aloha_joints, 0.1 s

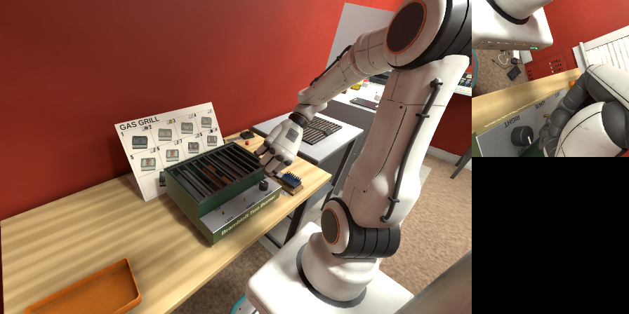R joints 41 2 126 -116 -104 32, 374 -97 938, 36 22 -91, -49 87 2, 0, tips 34 65 117, 24 69 177, 9 62 107, -15 57 97, -32 55 88. Torso joints 459. Base. Camera 37 399 1401, 58 -58 -57, -67 -74 7
[0.710, 0.037, 2.192, -2.017, -1.816, 0.557, 0.00, 0.034, 0.065, 0.117, 0.024, 0.069, 0.177, 0.009, 0.062, 0.107, -0.015, 0.057, 0.097, -0.032, 0.055, 0.088, 0.459, 0.000, 0.000, 0.000]

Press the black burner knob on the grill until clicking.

[0.710, 0.041, 2.194, -2.020, -1.809, 0.552, 0.00, 0.030, 0.063, 0.114, 0.025, 0.065, 0.176, 0.009, 0.062, 0.106, -0.014, 0.057, 0.094, -0.031, 0.055, 0.086, 0.459, 0.000, 0.000, 0.000]
